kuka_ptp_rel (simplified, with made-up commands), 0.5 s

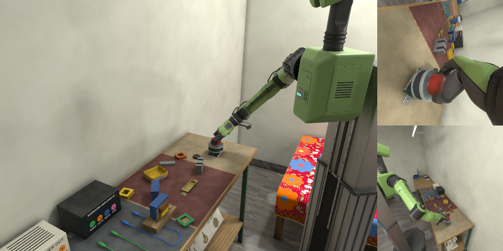R joints -43 63 79 17 4, 313 -545 87, 45 -44 -78, 67 74 -2, 53, tips 14 13 124, 23 81 126, 6 81 125, -10 43 56. Torso joints 833. Camera 623 892 816, -9 -91 -40, -99 11 -1

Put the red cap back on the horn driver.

PTP_REL {A1 1.45, A2 0.33, A3 11.83, A4 -31.92, A5 28.19}
GRIP(38.1)
